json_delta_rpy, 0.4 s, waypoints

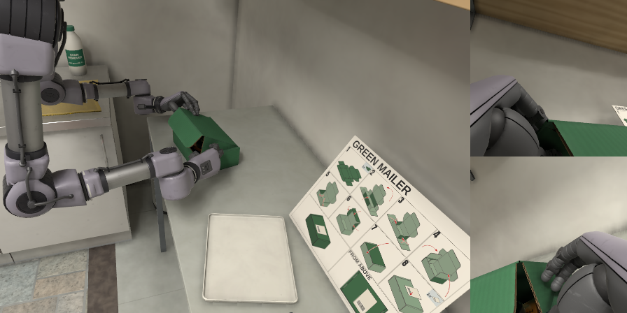R 425 -109 98, 29 88 -39, 95 -22 22, 38, tips 15 21 125, 23 76 125, 5 73 125, -11 40 66, -27 37 59. L 474 77 130, 38 -87 -32, -63 1 -77, 4, tips 13 -30 124, 20 -48 125, 5 -50 125, -12 -43 56, -28 -40 51. Base. Camera 51 -904 722, 43 69 -59, 87 -49 7

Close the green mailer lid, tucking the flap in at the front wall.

{"right": {"position": {"x": 0.3, "y": -15.4, "z": 3.6}, "rotation": {"roll": 0.0, "pitch": 0.0, "yaw": 0.1}, "grip": 0.75, "thumb": {"thumb_x": 0.0, "thumb_y": -18.6, "thumb_z": 0.1}, "index": {"index_x": 2.1, "index_y": 17.3, "index_z": -0.2}, "middle": {"middle_x": 0.0, "middle_y": 17.8, "middle_z": 0.1}, "ring": {"ring_x": -0.2, "ring_y": 0.4, "ring_z": -0.3}, "little": {"little_x": -0.3, "little_y": -0.1, "little_z": 0.1}}, "left": {"position": {"x": 4.8, "y": 1.8, "z": 2.3}, "rotation": {"roll": 3.0, "pitch": 6.6, "yaw": -2.6}, "grip": 0.10, "thumb": {"thumb_x": 0.0, "thumb_y": 3.6, "thumb_z": -0.8}, "index": {"index_x": 0.1, "index_y": -3.2, "index_z": -0.8}, "middle": {"middle_x": 0.0, "middle_y": -3.2, "middle_z": -0.6}, "ring": {"ring_x": 0.1, "ring_y": 0.1, "ring_z": -0.2}, "little": {"little_x": 0.3, "little_y": 0.1, "little_z": 0.3}}, "base": {"forward": 0.2, "left": -0.1, "turn_left": 0.0}}
